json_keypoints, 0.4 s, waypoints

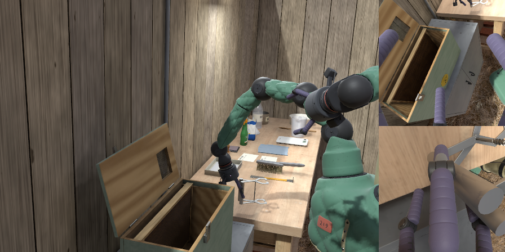R 182 -602 970, -37 16 -91, -84 36 40, 62. L 439 72 1526, -15 -89 -43, -99 14 5, 102. Camera 1268 1025 1800, -44 -86 -25, -90 44 3
{"right": {"points": [226.8, -621.2, 1079.9, 216.7, -616.8, 953.6, 147.6, -587.6, 986.7]}, "left": {"points": [456.9, 179.3, 1577.3, 378.7, 80.8, 1529.4, 499.4, 63.7, 1523.0]}}

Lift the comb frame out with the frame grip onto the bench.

{"right": {"points": [227.0, -621.1, 1080.4, 207.8, -612.9, 958.4, 156.5, -591.2, 983.1]}, "left": {"points": [456.8, 179.6, 1577.2, 378.7, 80.9, 1529.4, 499.3, 63.9, 1523.1]}}
